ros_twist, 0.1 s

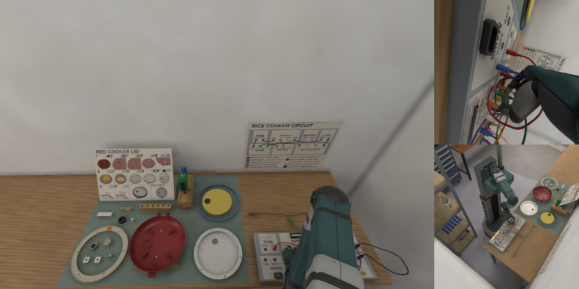R 390 -142 62, 43 -75 -50, 87 50 0, 0, tips 17 35 107, 18 55 110, 7 45 63. Base. Camera 24 181 998, 74 8 -66, 10 -99 0

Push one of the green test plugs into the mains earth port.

twist: {linear: {x: -0.034, y: 0.032, z: 0.001}, angular: {x: 0.02, y: -0.02, z: 0.09}}
gripper: {position: 0.000}
thumb: {thumb_x: 0.000, thumb_y: 0.000, thumb_z: 0.000}
index: {index_x: 0.000, index_y: 0.000, index_z: 0.000}
middle: {middle_x: 0.000, middle_y: 0.000, middle_z: 0.000}
cmd_vel: {linear: {x: 0.000, y: 0.000}, angular: {z: 0.00}}
